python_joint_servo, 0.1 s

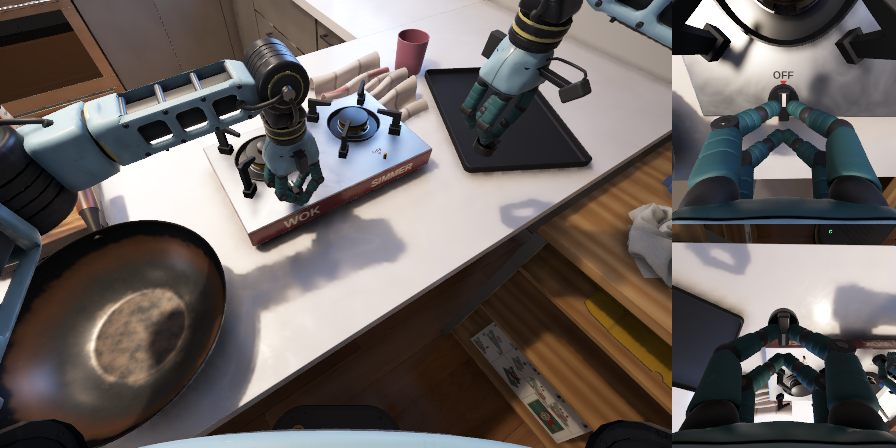R joints 107 47 -94 87 -79 95 98, 532 -233 209, 5 4 -100, -54 84 0, 5, tips 19 -10 130, 19 10 130, -19 4 131, -19 -5 130. L joints 83 26 -83 90 -97 93 5, 497 70 94, 2 -2 -100, 53 -85 2, 5, tips 19 10 130, 19 -11 130, -19 -5 130, -19 4 130. Torso joints 749. Base. Head 0 55. Camera 127 -1 523, 57 0 -82, 0 -100 0
right.servo_j([1.865, 0.812, -1.647, 1.517, -1.385, 1.652, 1.709])
right.gripper.move(0.005)
right.move_thumb(0.019, -0.010, 0.130)
right.move_index(0.019, 0.010, 0.130)
right.move_middle(-0.019, 0.004, 0.131)
right.move_ring(-0.019, -0.005, 0.130)
left.servo_j([1.453, 0.458, -1.441, 1.568, -1.686, 1.621, 0.081])
left.gripper.move(0.005)
left.move_thumb(0.019, 0.010, 0.130)
left.move_index(0.019, -0.011, 0.130)
left.move_middle(-0.019, -0.005, 0.130)
left.move_ring(-0.019, 0.004, 0.130)
torso.move(0.749)
base.move(0.000, 0.000, 0.000)
head.move(0.001, 0.960)

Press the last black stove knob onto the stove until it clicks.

right.gripper.move(0.000)
right.move_thumb(0.018, 0.016, 0.114)
right.move_index(0.018, -0.033, 0.090)
right.move_middle(-0.019, -0.037, 0.091)
right.move_ring(-0.019, 0.036, 0.092)
left.servo_j([1.447, 0.459, -1.444, 1.568, -1.691, 1.615, 0.080])
left.gripper.move(0.000)
left.move_thumb(0.019, -0.018, 0.113)
left.move_index(0.020, 0.032, 0.091)
left.move_middle(-0.019, 0.034, 0.093)
left.move_ring(-0.019, -0.036, 0.092)
